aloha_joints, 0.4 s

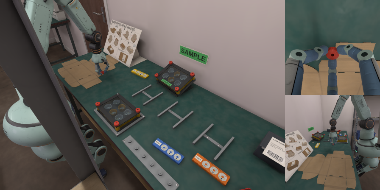R joints -13 15 129 -5 25 -133, 336 86 88, 1 1 -100, -87 50 -1, 20, tips 0 -18 146, 16 9 146, -15 9 146. Torso joints 227. Base. Camera -68 -844 694, 48 59 -65, 75 -66 -4
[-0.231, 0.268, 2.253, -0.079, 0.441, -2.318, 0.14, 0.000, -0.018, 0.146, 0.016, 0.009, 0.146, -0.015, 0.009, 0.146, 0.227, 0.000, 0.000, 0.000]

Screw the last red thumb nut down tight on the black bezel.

[0.042, 0.192, 2.337, 0.029, 0.428, -2.517, 0.04, 0.000, -0.005, 0.140, 0.002, -0.001, 0.138, 0.001, 0.000, 0.137, 0.227, 0.000, 0.000, 0.000]
